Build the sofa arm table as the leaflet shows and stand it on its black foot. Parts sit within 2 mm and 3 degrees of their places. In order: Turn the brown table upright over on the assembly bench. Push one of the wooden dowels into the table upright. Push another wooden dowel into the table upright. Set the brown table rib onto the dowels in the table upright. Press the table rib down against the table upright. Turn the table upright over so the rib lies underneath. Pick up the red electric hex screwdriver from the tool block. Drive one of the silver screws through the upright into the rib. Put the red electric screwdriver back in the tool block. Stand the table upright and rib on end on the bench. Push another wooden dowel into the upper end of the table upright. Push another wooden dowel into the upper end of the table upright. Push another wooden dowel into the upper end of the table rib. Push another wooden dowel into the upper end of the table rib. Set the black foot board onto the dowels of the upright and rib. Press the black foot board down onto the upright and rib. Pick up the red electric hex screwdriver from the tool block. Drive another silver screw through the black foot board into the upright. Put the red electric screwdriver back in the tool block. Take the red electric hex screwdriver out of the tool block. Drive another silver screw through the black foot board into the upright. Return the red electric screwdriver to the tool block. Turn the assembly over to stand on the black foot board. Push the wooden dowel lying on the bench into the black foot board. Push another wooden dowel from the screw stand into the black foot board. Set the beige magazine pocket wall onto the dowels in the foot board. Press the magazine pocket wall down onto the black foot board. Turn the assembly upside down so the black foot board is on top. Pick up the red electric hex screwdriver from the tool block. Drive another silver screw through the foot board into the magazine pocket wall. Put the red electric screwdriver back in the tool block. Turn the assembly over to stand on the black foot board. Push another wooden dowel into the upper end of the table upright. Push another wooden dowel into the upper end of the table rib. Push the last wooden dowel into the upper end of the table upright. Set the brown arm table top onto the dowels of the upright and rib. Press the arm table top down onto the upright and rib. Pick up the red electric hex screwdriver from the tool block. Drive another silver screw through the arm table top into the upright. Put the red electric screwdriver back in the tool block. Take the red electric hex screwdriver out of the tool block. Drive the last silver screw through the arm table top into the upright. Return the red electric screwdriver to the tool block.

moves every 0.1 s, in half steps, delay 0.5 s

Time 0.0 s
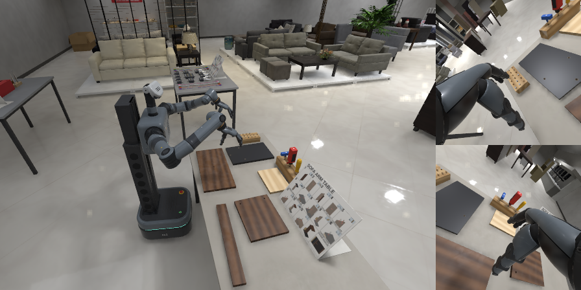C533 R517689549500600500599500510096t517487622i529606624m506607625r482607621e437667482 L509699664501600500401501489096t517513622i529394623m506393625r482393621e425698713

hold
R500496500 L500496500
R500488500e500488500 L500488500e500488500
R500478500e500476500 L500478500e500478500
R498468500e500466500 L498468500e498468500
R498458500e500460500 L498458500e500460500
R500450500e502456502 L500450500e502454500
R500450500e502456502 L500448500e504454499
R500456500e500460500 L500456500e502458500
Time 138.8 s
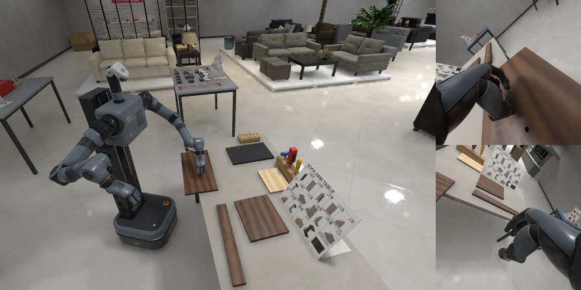C533 R399688428500600500599500488041t517518623i526576625m506576624r485576621e303679463 L465756553503599487478513597006t517470608i525440605m506457575r487460567e408698653

L500484502
L500472498
L502464498i500501499
L500474502i500505496
Li500505495
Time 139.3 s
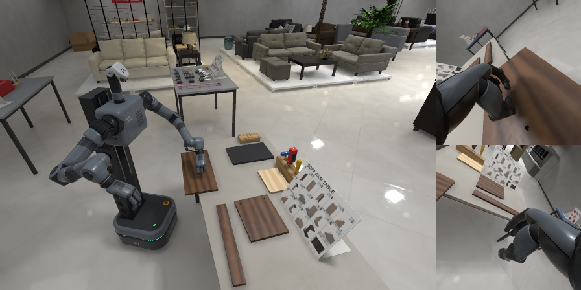C533 R399688428500600500599500488041t517518623i526576625m506576624r485576621e303679463 L465755554503599488478512597007t517470608i525438609m506457575r487460567e408697654

hold
hold
B501500501
B509500511
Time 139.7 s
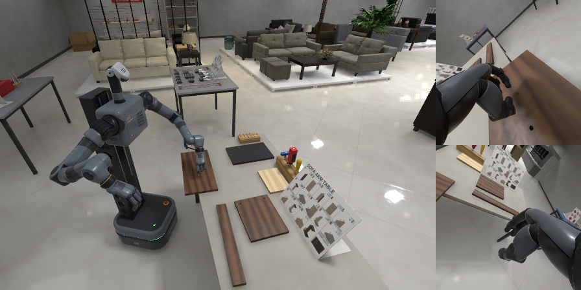C533 R400688427500600500599500488041t517518623i526576625m506576624r485576621e303679463 L465749554502599489478511597010t517470608i526432614m506457575r487460567e409696655

B522501529
R510502501 L506504501 B534502548
B539502554
L507506504 B537502548
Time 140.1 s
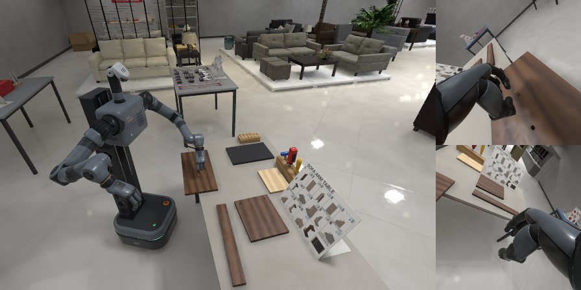C533 R400688428500600500599500488041t517518623i526576625m506576624r485576621e303679463 L465748555502599490478511597007t517470608i525437609m506457575r487460567e409696656

B527501534
L492494500 B512500514
R484496497 L490492497
R487498496
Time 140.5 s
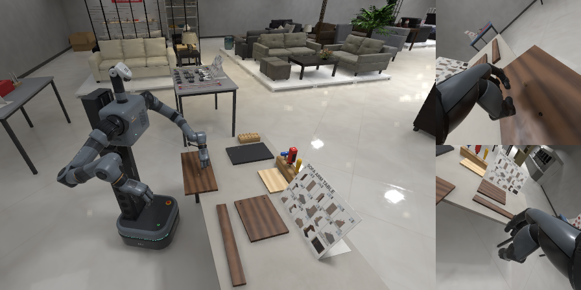C533 R424688433501600500600499497041t517518623i526576625m506576624r485576621e329679458 L476748565504599490469511594007t517470608i525437609m506457575r487460567e412696662

hold
hold
hold
hold
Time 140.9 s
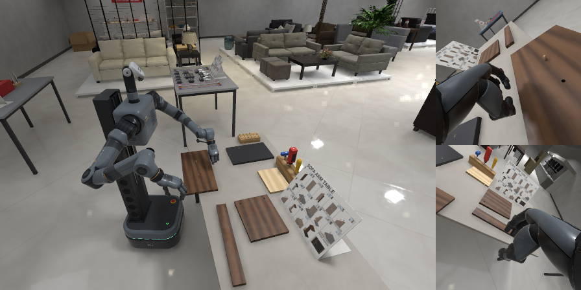C533 R448688440499600500600501506041t517518623i526576625m506576624r485576621e345679456 L487749577504599490461511591007t517470608i525437609m506457575r487460567e413696666

hold
hold
hold
E498499
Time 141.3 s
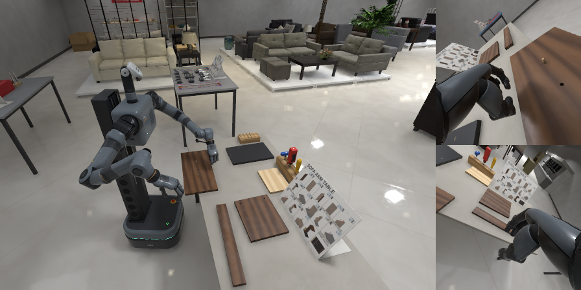C533 R445688439500600500600500505041t517518623i526576625m506576624r485576621e343679457 L487748576504599490461511592007t517470608i525437609m506457575r487460567e414696665

E484497
E457492
E424485
E393479
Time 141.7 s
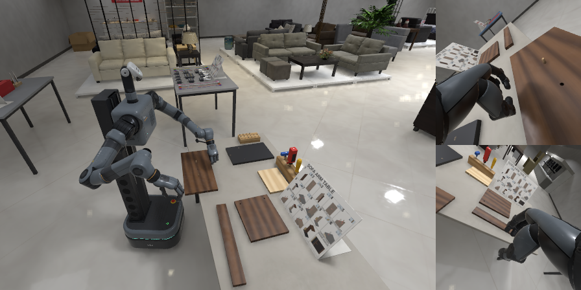C533 R445688439500600500600500505041t517518623i526576625m506576624r485576621e343679457 L486748576504599490461511592007t517470608i525437609m506457575r487460567e413696665

E370474
E358472
E358472
E372474
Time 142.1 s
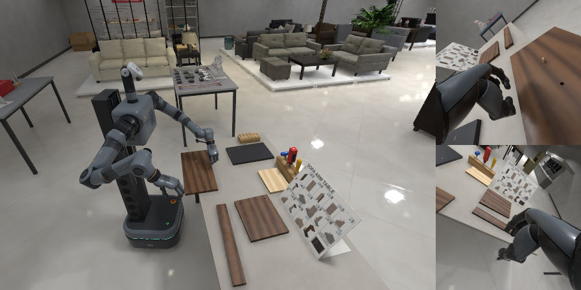C533 R445688439500600500600500505041t517518623i526576625m506576624r485576621e343679457 L486748576504599490461511592007t517470608i525437609m506457575r487460567e413696665

E396479
E429486
hold
hold
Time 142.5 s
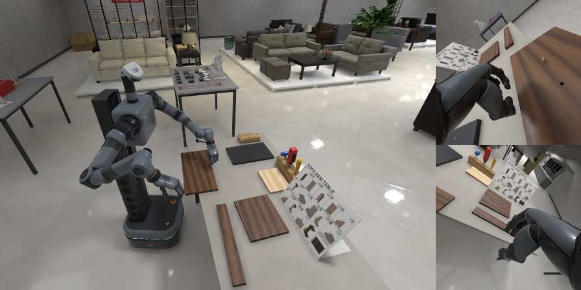C533 R445688439500600500600500506041t517518623i526576625m506576624r485576621e343679457 L486748576504599490461511592007t517470608i525437609m506457575r487460567e413696665

hold
hold
hold
hold
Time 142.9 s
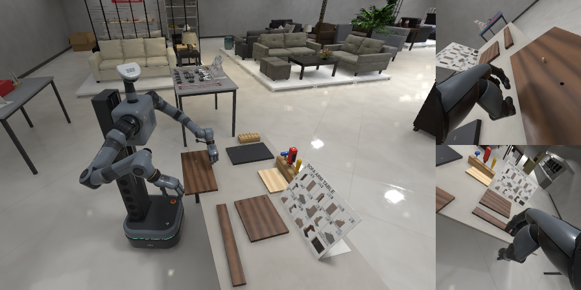C533 R445688439500600500600500506041t517518623i526576625m506576624r485576621e343679457 L486748576504599490461511592007t517470608i525437609m506457575r487460567e413696665

hold
R534530501500498500500t500494500i501505500m500506500r500505500 L498484541500494500500
R568560503500496500500t500489500i501511500m500511500r499511500 L495468585501488501500
R581570503500496500500t500484500i501516500m500516500r499516500 L495462604501488501500
R582570505499496499500t500484500i501515500m500515500r499515500 L496462602500488503500
R578572504499494499500 L496462599502486504500
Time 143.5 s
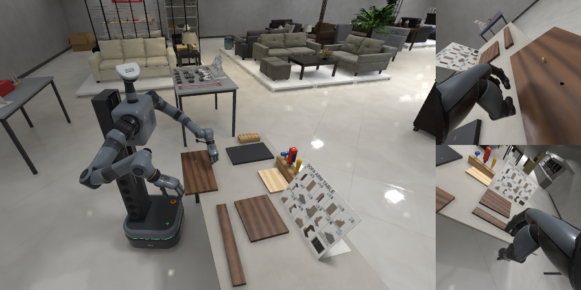C533 R445688439500600500600500505041t517518623i526576625m506576624r485576621e343679457 L486748576504599490461511592007t517470608i525437609m506457575r487460567e413696665

R578572504 L493462599503486503500
R578570501499496499500 L494462598501488501500
R579570502499496499500 L496462599501488501500
R579570505499496499500 L495464601503488503500
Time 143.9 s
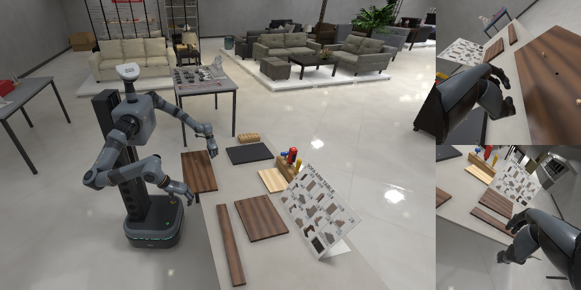C533 R456699439500600501600500508061t517509624i527586625m506586624r484586621e350679454 L485743590505599491455510589007t517470608i525437609m506457575r487460567e407691675

R581572506499494499500 L495464601502486504500
R581572503499494499500 L495460601500486503500
R579572505500496497500 L493458599501486501500
R579570505500496497500 L492454595503484503500
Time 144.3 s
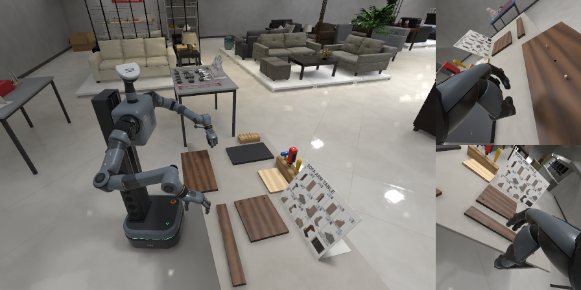C533 R476716440499600501599501512081t517497624i528595625m506596624r483595621e368681453 L484733615504600493445509583007t517470608i525437609m506457575r487460567e395677690

R577570505499496499500 L490446591503482503500
R558568504499496499500 L487436583504478504500
R540562504 L484428574503474506500e458432508
R520536502e525502520 L483420563503474506500e452462502
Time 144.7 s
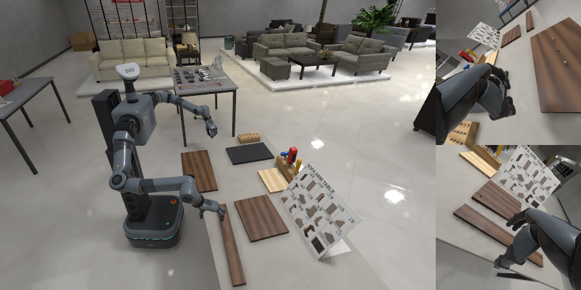C533 R493732441499600501599501516081t517497624i528595625m506596624r483595621e386685457 L482724637504600494437507577007t517470608i525437609m506457575r487460567e386663697

R503510500e506504505 L481414556504472504500
L480410555504470504500
R500500500499500499500 L480414552504470504500
L487448535503480503500
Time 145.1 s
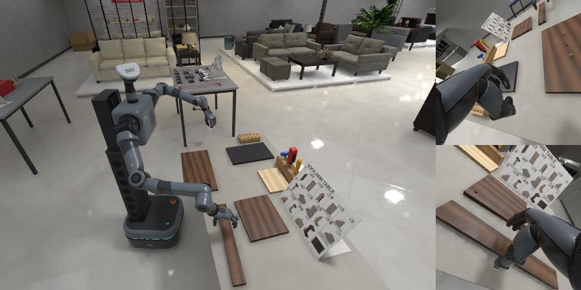C533 R508747442499600501598501519081t517497624i528595625m506596624r483595621e403687465 L480711656503600497426504567007t517470608i525437609m506457575r487460567e376647700

L496484513
R501500501
hold
R500502500
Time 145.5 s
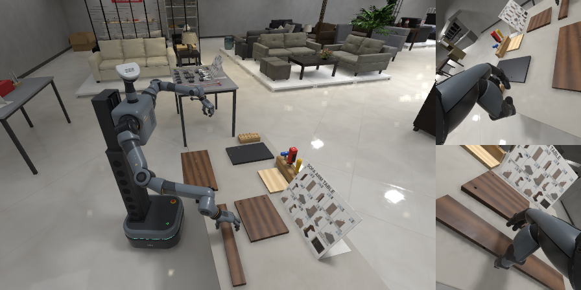C533 R509749442500600501598500518081t517497624i528595625m506596624r483595621e404687466 L475692668501600499413501550007t517470608i525437609m506456575r487460567e366647700

R499512499 L499500501
R501524499
R501528499
R500528500
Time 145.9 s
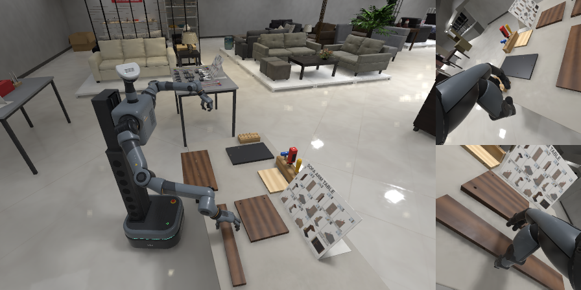C533 R509750442500600500598500518081t517497624i528595625m506596624r483595621e404688466 L474688671500600500411500545007t517470608i525437609m506456575r487460567e365648700

R500528500
R499524501
R499518501
R500514500
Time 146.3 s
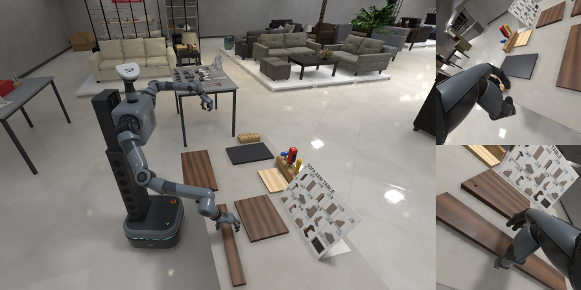C533 R509752441500600500598500518081t517497624i528595625m506596624r483595621e405688467 L474688671500600500411500545007t517470608i525437609m506457575r487460567e365648700

hold
R499504499
hold
hold
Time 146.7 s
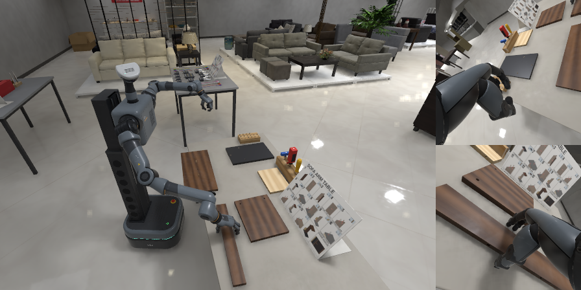C533 R510758442500600500598500519081t517497624i528595625m506596624r483595621e407689469 L474688671500600500411500545007t517470608i525437609m506457575r487460567e365648700

R500502500
R500498500t500503500i500498500m500497501r500498500
Rt500505500i500496500m500495501r500496500
Rt500505500m500495500
Rt500505500i500496500m500495500r500496500
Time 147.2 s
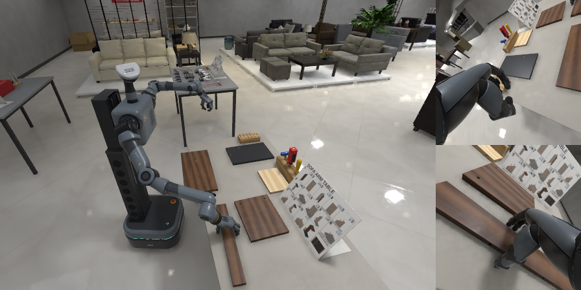C533 R510760442501600500598499519081t517497624i528595625m506595624r483595621e408689470 L474688671500600500411500545007t517470608i525437609m506457575r487460567e365648700

R499500499t500505500i500496500m500495500r500496500
Rt500505500i500496500m500495500r500496500
Rt500505500i500496500m500495500r500496500
Rt500504500i500496500m500495500r500496500
Rt500504500i500496500m500495500r500496500
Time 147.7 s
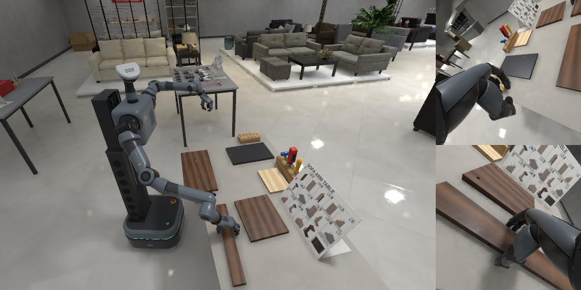C533 R510759442500600500598500519073t517502624i528592625m506592625r483592621e408689469 L474688671500600500411500545007t517470608i525437609m506457575r487460567e365648700

Rt500504500i500496500m500500499r500495500
Rt500504500i500496500m500501500r500495500
Rt500501500i500500499m500499500r500495500
Rt501519498i499490499m500493499r500498499
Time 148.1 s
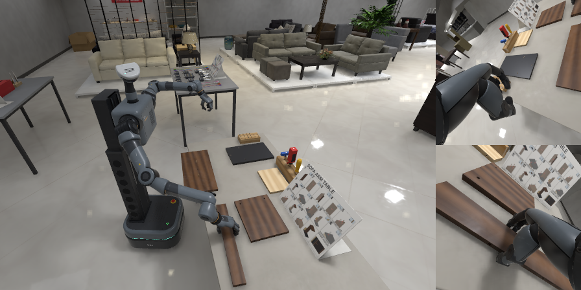C533 R510759441500600500598500519063t517507624i527587625m506586625r484588621e408689469 L474688671500600500411500545007t517470608i525437609m506456575r487460567e365648700

Rt503538491i498480497m500487498r500495499
R500500500500502500500t505551483i498472495m500484497r500493499
Rm500485497
Rt505551481i498470493m500482496r501492499
hold
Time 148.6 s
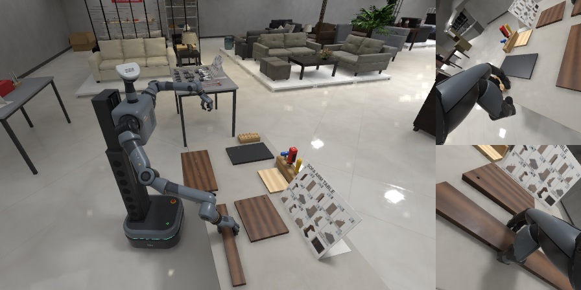C533 R510759441500600500598500519058t517510624i527584625m506585625r484583621e408689469 L474688671500600500411500545007t517470608i525437609m506457575r487460567e365648700

hold
hold
Lt500503503i500496506m500500504r500500501
Lt499514512i501483514m500498520r500501513
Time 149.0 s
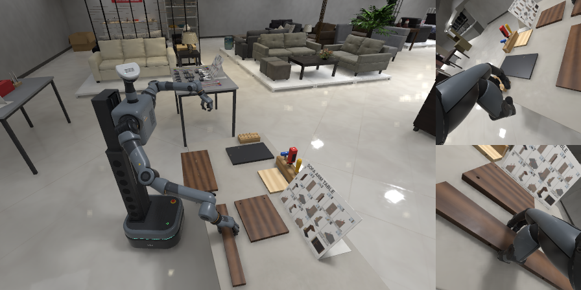C533 R510759441500600500598500518053t516513624i527582624m506583624r484583621e408689469 L474688671500600500411500545007t517470608i525437609m506457575r487460567e365648700

Lt499530515i503467515m500477541r500492537
Lt500537510i503466508m500445544r497456553
Lt501529503i502474500m500445529r495439542
Lm500458509r496447518
Lt500506499m500480500
Li500499500r499486497
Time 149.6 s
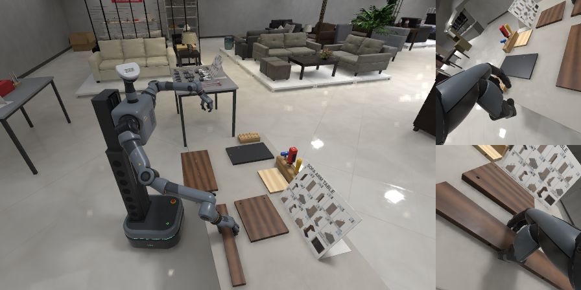C533 R510759441500600500598500518053t516513624i527582624m506583624r484583621e408689469 L474688671500600500411500545020t517478615i526426620m506457587r487461574e365648700

Lt500501500
Rt507550481
Lr500498500
hold
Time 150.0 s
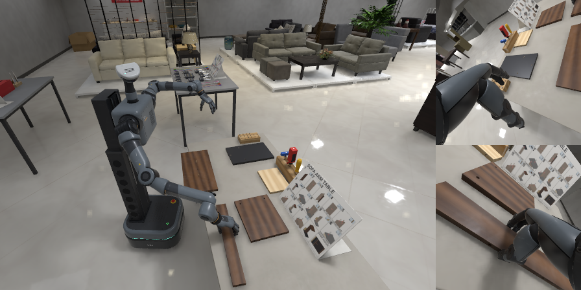C533 R510759441500600500598500518053t516513624i527582624m506583624r484583621e408689469 L474688671500600500411500545096t517511622i529394623m506399625r483403623e365648700

hold
Le500518500
Re499500499 Le507540498
Le510552495
L501500499e511550494
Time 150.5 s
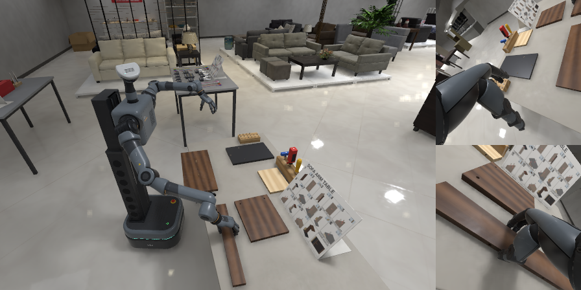C533 R510759441500600500598500518053t517513624i527582624m506583624r484583621e408689469 L474688671500600500411500545096t517513622i529394623m506393625r482393621e365648700

R500498500 L504502484499504501500t500497501i500503501m500504500r500504500e518542495
R500490500 L513500444495516506500t500491502i499509501m500510500r501509500e541514500
R500482500 L523498410490526508500t500489501i499512501m500512500r501512500e558480504
R500476497 L527500397488530508500t500489501i499513500m500512500r501511500
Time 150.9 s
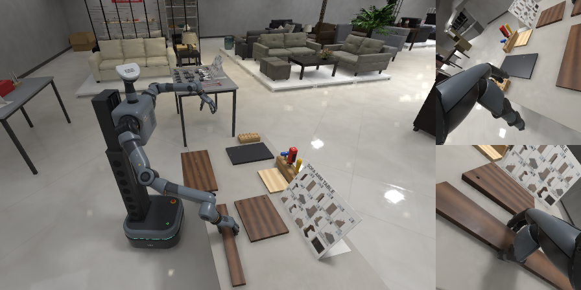C533 R510759441500600500598500518053t517513624i527582624m506583624r484583621e408689469 L474688671500600500411500545096t517513622i529394623m506393625r482393621e366652700

R500466497 L527500397488530508500t500489500i499511500m500512500r501511500
R500450500 L525498398488530508500t499488500i499512500m500512500r501512500
R495446512501498499500 L524500400488530508500t499489500i499512500m500512500r501512500
R475452539511492494500 L525500398486528506500t500489500i499510500m500511500r501511500
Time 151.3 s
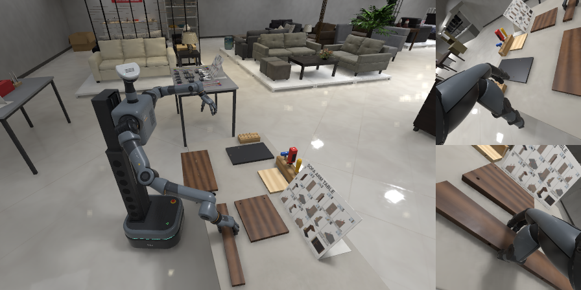C533 R510758442500600500598500518053t517513624i527582624m506583624r484583621e408689469 L476688663497600497414499552091t517507623i528401625m506399625r483399621e371660699

R456458566521488489500 L525500393486530506500t500497500i500505500m500505500r500505500
R447464576525486488500 L525498393488530508500t500497500i500502500m500504500r500504500
R445466575526486486500 L524498394489530506500t500497500i500501500
R447466576526484486500 L524500394489530506500
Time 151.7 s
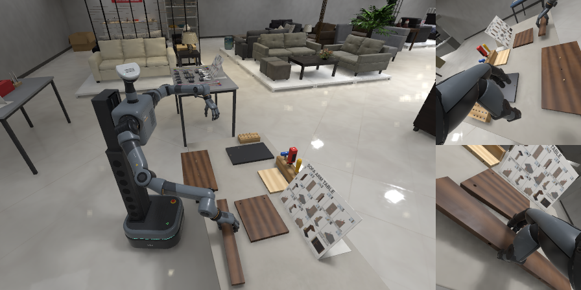C533 R509750441500600501598500518053t518513624i527582624m506583625r484583621e405688466 L482688640489599491429498570062t517493624i527416625m506414625r484414621e388655699

R450466579526484486500 L525502398488528508500t500496500i500504500m500502500
R451466580526486486500 L525500398488528508500t500499500i500499500m500499500
R448466580526486486500 L525500396489528506500t500499500i500499500m500499500
R451466580526484486500 L524500397489528506500m500499500
